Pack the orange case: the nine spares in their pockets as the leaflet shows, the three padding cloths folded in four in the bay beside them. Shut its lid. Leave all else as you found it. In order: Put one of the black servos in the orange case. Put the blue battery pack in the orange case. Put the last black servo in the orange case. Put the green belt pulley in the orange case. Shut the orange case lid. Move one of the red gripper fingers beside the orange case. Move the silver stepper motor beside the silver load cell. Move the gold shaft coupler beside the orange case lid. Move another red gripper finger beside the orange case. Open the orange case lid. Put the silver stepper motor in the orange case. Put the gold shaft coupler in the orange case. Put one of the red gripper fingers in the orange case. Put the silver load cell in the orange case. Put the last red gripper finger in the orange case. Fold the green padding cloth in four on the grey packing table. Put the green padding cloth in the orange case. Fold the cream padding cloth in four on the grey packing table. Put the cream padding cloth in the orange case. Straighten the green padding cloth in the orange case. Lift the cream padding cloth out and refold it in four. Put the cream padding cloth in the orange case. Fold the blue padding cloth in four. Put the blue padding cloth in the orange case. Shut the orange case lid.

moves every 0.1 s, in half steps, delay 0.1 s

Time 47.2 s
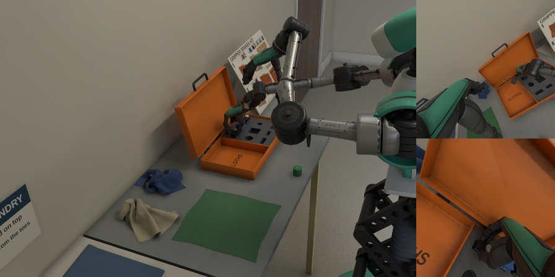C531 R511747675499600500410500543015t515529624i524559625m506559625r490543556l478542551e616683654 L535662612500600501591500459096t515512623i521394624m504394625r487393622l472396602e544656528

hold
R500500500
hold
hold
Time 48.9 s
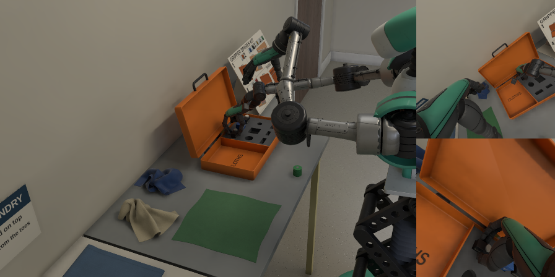C531 R511747675499600500410500543030t515523624i524567625m506568625r490541558l478541552e616683654 L535662612500600501591500459096t515512623i521394624m504394625r487393622l472396602e544656528

Ri500501500m500501500r500499505l500500502
Rr500499505l500500502
Rr500500502
Rr500500502
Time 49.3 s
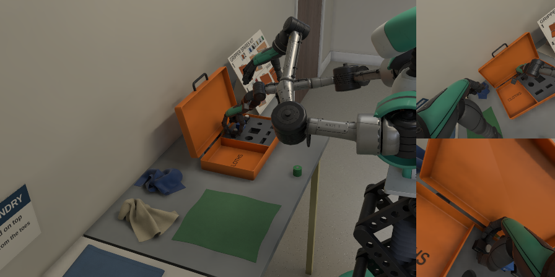C531 R511747675499600500410500543031t515524624i524569625m506570625r490540564l478540556e616683654 L535662612500600501591500459096t515512623i521394624m504394625r487393622l472396602e544656528

Rl500500502
hold
R500494500
R500486500l501500501
R501472498
R504464498t500497500i500503500m500503500
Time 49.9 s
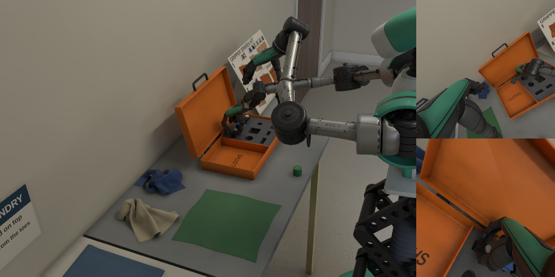C531 R511746675499600500410500543031t515524624i524570625m506570625r490540566l478540559e616682654 L535662612500600501591500459096t515512623i521394624m504394625r487393622l472396602e544656528

R509458492498498499500t500493500i500508500m500507500
R517460483498494499500m500507500
R531470466500490500500
R544482454501486498500i500501500
